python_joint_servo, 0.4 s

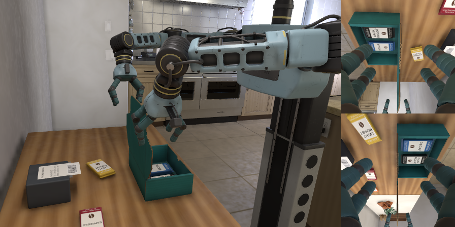R joints 89 47 -92 83 110 -73 -147, 544 -168 235, 0 42 -91, -100 1 0, 66, tips 19 -41 131, 19 41 131, -19 41 131, -19 -41 131. L joints 98 46 -104 82 118 -69 -150, 547 169 237, 0 -42 -91, 100 0 0, 66, tips 19 41 131, 19 -41 131, -19 -41 131, -19 41 131. Torso joints 765. Base. Camera 758 769 484, -36 -89 -29, -93 36 5
right.servo_j([1.556, 0.819, -1.598, 1.448, 1.928, -1.280, -2.568])
right.gripper.move(0.066)
right.move_thumb(0.019, -0.041, 0.131)
right.move_index(0.019, 0.041, 0.131)
right.move_middle(-0.019, 0.041, 0.131)
right.move_ring(-0.019, -0.041, 0.131)
left.servo_j([1.707, 0.795, -1.815, 1.428, 2.062, -1.204, -2.623])
left.gripper.move(0.066)
left.move_thumb(0.019, 0.041, 0.131)
left.move_index(0.019, -0.041, 0.131)
left.move_middle(-0.019, -0.041, 0.131)
left.move_ring(-0.019, 0.041, 0.131)
torso.move(0.765)
base.move(0.000, 0.000, 0.000)

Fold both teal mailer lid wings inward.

right.servo_j([1.487, 0.774, -1.612, 1.425, 1.890, -1.207, -2.569])
right.gripper.move(0.052)
right.move_thumb(0.019, -0.033, 0.131)
right.move_index(0.019, 0.033, 0.131)
right.move_middle(-0.019, 0.033, 0.131)
right.move_ring(-0.019, -0.034, 0.131)
left.servo_j([1.632, 0.746, -1.820, 1.411, 2.026, -1.125, -2.623])
left.gripper.move(0.052)
left.move_thumb(0.019, 0.033, 0.131)
left.move_index(0.019, -0.033, 0.131)
left.move_middle(-0.019, -0.033, 0.131)
left.move_ring(-0.019, 0.033, 0.131)
base.move(0.000, 0.000, 0.001)
